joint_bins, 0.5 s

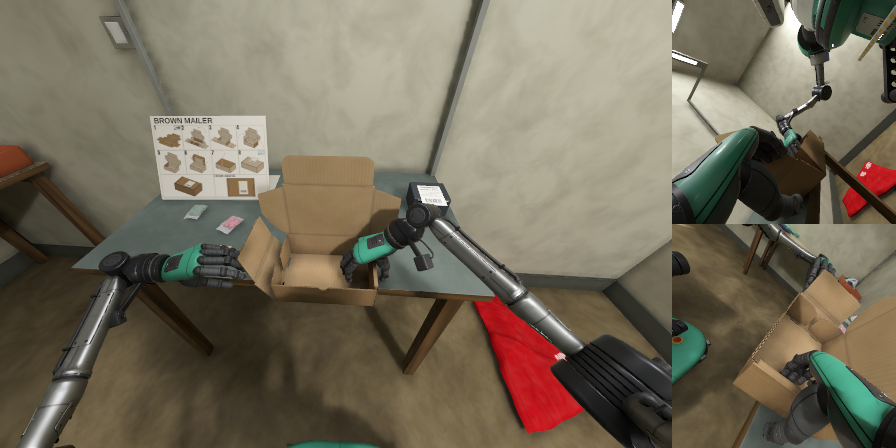R joints 47 28 -43 89 73 -79 -52, 491 -55 818, 1 -1 -100, 0 100 -1, 69, tips 15 4 125, 21 89 125, 4 89 125, -12 90 121, -28 90 109. L joints 14 29 13 83 115 -99 -97, 432 250 875, 21 -76 -61, 11 64 -76, 60, tips 15 -10 124, 21 -84 125, 3 -84 126, -13 -85 122, -28 -87 109. Torso joints 239. Base. Camera 143 4 1299, 75 4 -66, 4 -100 -1

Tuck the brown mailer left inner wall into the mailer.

128 128 128 128 128 128 128 198 128 128 128 128 128 128 127 129 128 128 128 128 128 128 128 195 143 66 90 122 112 163 160 128 128 128 128 128 128 128 128 128 128 128 128 128 128 128 128 128 128 128
